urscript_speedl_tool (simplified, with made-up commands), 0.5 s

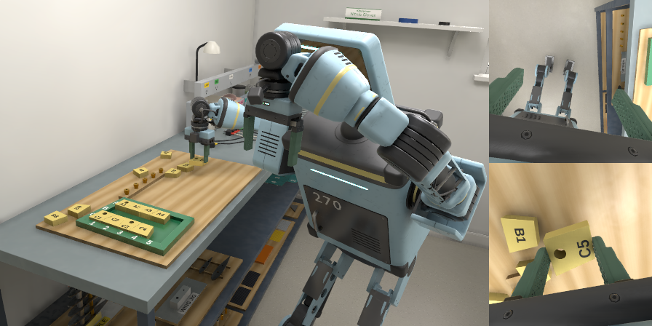R -148 586 1502, 0 100 -1, 89 -1 -45, 53. L 70 288 797, 0 100 -1, -74 0 68, 110. Base. Camera 1513, 2 37 93, 100 -6 0

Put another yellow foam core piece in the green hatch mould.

right: speedl(in_tool([-0.264, 0.101, 0.002, 0.00, 0.02, 0.87]), a=5)
right: rq_move(134)
left: speedl(in_tool([0.000, 0.000, 0.000, 0.00, 0.00, 0.00]), a=5)
left: rq_move(0)
set_base([0.000, 0.000, 0.000])
